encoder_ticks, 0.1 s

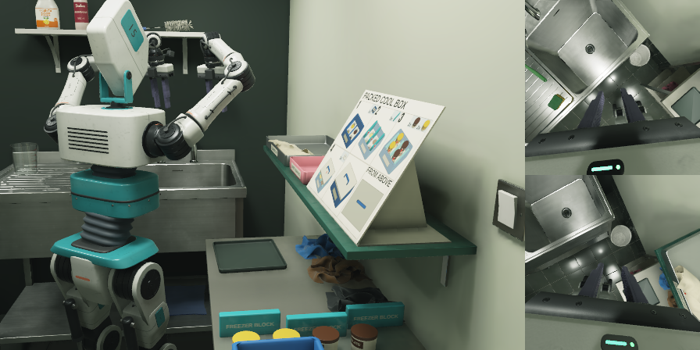R joints 133 25 -96 75 -63 105 -128, 482 -136 463, 17 0 -99, 0 -100 0, 43. L joints 133 24 -97 75 -62 104 -128, 483 134 462, 17 0 -99, -1 -100 0, 40. Torso joints 401. Base. Camera -1182 -1155 673, 87 43 -24, 45 -89 1
3556,2329,955,2900,1330,3243,594,43,3560,2324,944,2896,1337,3235,588,40,401,0,0,2048

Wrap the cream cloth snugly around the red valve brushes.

3557,2329,955,2901,1330,3244,595,43,3561,2325,945,2900,1338,3234,590,40,401,16,-1,1965
